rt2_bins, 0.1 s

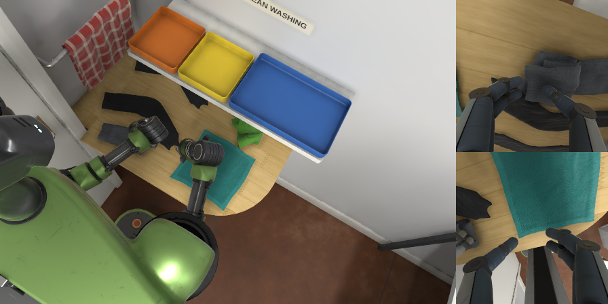R 401 -48 149, 0 0 -100, -17 -99 0, 45, tips 0 -31 146, 12 30 147, -12 30 147. L 411 168 56, 13 2 -99, -18 98 0, 31, tips 0 25 145, 12 -23 146, -12 -23 146. Base. Camera 67 -257 1284, 36 9 -93, 50 -86 11

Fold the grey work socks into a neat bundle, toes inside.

0 128 128 128 128 128 128 164 128 128 128 128 128 128 128 128 128 129 126 128 128 128 128 181 128 128 128 128 128 128 128 128 128 128 128 128
